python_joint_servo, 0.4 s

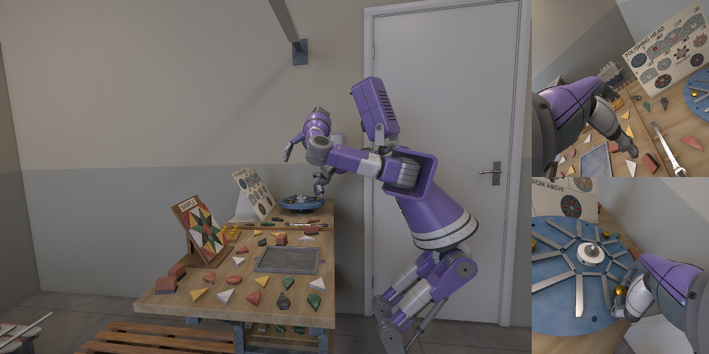R joints 128 85 -108 132 51 -96 112, 405 -398 73, 1 1 -100, 43 -90 -1, 10, tips 17 29 106, 18 63 108, 7 45 63, -10 42 56. L joints 133 4 -62 92 66 -115 77, 478 -79 343, 0 0 -100, -100 0 0, 96, tips 15 12 123, 21 -106 124, 4 -106 125, -13 -107 122. Torso joints 395. Base. Camera 320 1394 480, 21 -97 -15, -98 -21 -5
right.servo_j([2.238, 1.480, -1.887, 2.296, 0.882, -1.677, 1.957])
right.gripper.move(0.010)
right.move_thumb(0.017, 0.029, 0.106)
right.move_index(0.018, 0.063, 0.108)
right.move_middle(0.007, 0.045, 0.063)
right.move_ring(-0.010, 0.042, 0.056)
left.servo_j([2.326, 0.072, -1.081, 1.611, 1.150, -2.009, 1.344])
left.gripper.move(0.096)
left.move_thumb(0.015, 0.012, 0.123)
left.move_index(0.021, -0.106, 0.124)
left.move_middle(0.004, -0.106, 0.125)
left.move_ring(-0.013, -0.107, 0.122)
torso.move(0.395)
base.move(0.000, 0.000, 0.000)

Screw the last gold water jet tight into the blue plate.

right.servo_j([2.276, 1.235, -1.931, 2.064, 1.222, -1.951, 2.594])
right.gripper.move(0.000)
right.move_thumb(0.018, 0.039, 0.103)
right.move_index(0.020, 0.051, 0.102)
right.move_ring(-0.010, 0.043, 0.056)
left.servo_j([2.330, 0.070, -1.079, 1.607, 1.151, -2.010, 1.343])
torso.move(0.394)
